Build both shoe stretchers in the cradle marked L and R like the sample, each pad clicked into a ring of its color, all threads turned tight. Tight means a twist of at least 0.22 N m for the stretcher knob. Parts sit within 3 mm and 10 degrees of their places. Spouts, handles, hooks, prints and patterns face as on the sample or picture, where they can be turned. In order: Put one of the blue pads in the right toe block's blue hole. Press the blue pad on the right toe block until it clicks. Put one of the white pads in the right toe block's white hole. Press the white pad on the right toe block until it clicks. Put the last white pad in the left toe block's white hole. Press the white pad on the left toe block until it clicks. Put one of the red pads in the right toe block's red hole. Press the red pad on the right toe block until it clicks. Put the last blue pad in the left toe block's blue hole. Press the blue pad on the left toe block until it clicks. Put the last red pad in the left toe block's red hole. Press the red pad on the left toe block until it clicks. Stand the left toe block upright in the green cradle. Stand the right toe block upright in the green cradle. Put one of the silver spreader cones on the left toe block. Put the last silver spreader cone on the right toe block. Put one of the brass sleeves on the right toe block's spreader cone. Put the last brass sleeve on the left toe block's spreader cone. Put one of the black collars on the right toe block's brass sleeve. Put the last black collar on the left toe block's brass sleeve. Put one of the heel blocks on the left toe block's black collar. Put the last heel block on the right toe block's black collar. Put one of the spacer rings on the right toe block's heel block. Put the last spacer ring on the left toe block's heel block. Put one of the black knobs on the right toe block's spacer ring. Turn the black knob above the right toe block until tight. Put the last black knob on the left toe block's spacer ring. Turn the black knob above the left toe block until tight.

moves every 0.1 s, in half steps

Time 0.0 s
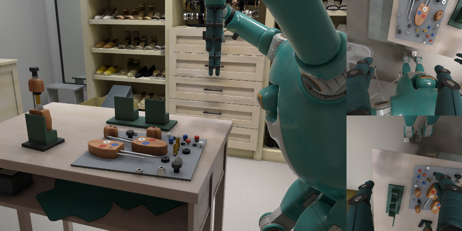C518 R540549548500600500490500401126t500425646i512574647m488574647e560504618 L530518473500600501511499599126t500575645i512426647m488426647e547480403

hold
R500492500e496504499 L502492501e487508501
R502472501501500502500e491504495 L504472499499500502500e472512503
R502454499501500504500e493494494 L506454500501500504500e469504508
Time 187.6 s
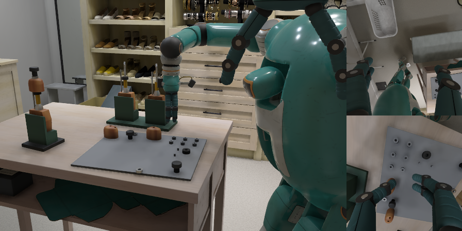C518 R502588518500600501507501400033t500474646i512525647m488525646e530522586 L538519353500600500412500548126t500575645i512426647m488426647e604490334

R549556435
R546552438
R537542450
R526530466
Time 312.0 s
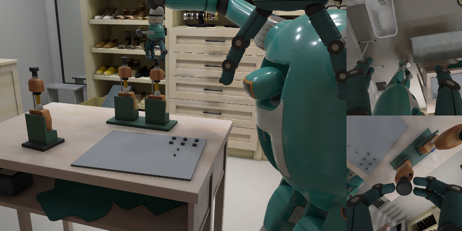C518 R486548575501600502437499578033t500474629i512524630m488525631e557491598 L538519353500600500412500548126t500575645i512426647m488426647e604490334

R500500500500392500500
R500502500500392500500
R500500500500392500500
R500500500500392500500
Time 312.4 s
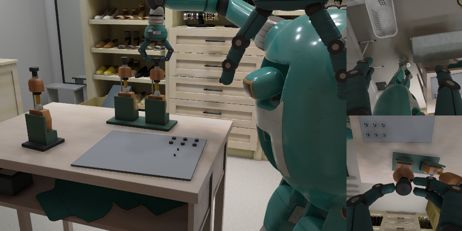C518 R486548575500600501400500507033t500474629i512524630m488525631e557492598 L538519353500600500412500548126t500575645i512426647m488426647e604490334

R500500500500392500500
R499500502500392500500e501496498
R500500500500392500500
R500500500500392500500
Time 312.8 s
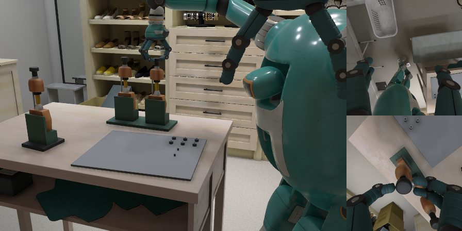C518 R486547575500600501427501431033t500474629i512524630m488525631e557492598 L538519353500600500412500548126t500575645i512426647m488426647e604490334

R500502500502390501500
R500500500502392501500
R500500500500392500500
R500500500500392500500
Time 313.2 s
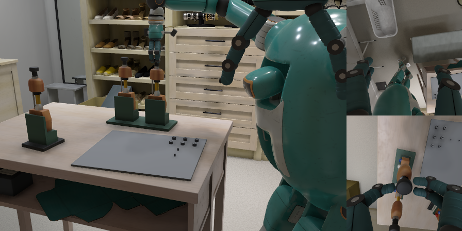C518 R486548575501600501501501400033t500474629i512524630m488525631e556493599 L538519353500600500412500548126t500575645i512426647m488426647e604490334

R500500500500392500500e501498498
R500500500502392501500
R500498500502392501500
R500500500500392500500
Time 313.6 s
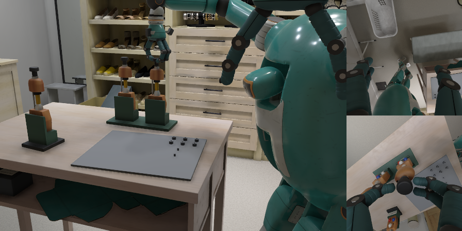C518 R486548575501600501574501433033t500474629i512524630m488525631e556493599 L538519353500600500412500548126t500575645i512426647m488426647e604490334

R500500500500390500500
R500500500500392500500e501494496
R500500500500400500500
R500500500500438500500
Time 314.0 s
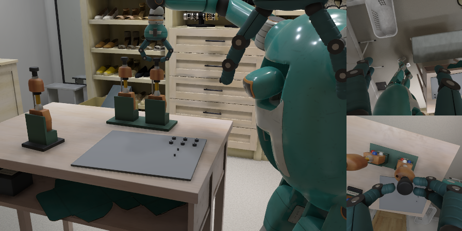C518 R486547575501600501600499507033t500474629i512524630m488525631e557492598 L538519353500600500412500548126t500575645i512426647m488426647e604490334

R500502500500478500500
hold
hold
R502500501500502500500t500505500i500496500m500496500
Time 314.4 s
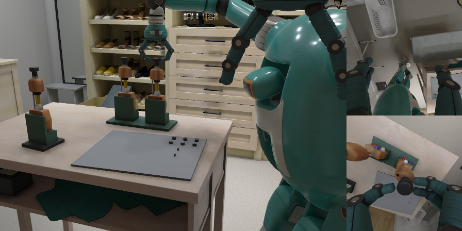C518 R486548575501600501599499517033t500474629i512524630m488525631e556492598 L538519353500600500412500548126t500575645i512426647m488426647e604490334

R501500502500504500500t500506500i500495500m500495500
R501500502500504500500m500495500
R500500500500510500500t500503500i500495500m500495500
R500500500500544500500t500499500i500499500m500499500
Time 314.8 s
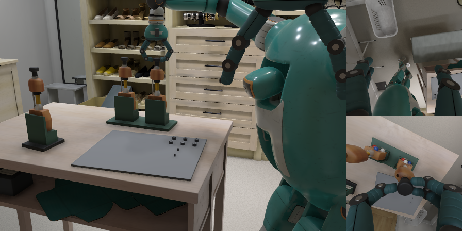C518 R486548575500600501599499512024t500479629i512519630m488520631e557492599 L538519353500600500412500548126t500575645i512426647m488426647e604490334

R500500500500582500500t500504497i500496498m500495497
R500500500500602500500t500509494i500493496m500492495
R500500500500606500500t500511494i500492496m500491495
R500498500500608500500t500512495i500491497m500490496
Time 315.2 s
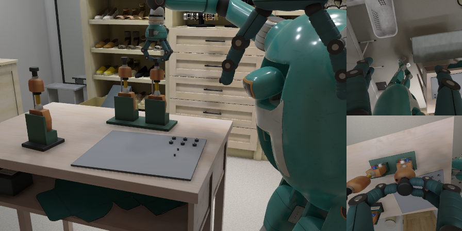C518 R486548575500600501583500445021t500480628i512518629m488519629e557493599 L538519353500600500412500548126t500575645i512426647m488426647e604490334

R500498500500608500500t500511495
R501498498500608500500i500491497m500489496
R501500498498610499500e502496499
R500500500498610499500
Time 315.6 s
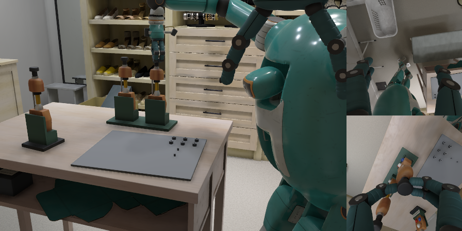C518 R487548575501600501516501401020t500481628i512517630m488518630e557493599 L538519353500600500412500548126t500575645i512426647m488426647e604490334

R500500500500608500500
R500500500500608500500
R500500500500608500500
R500500500500608500500e502496499
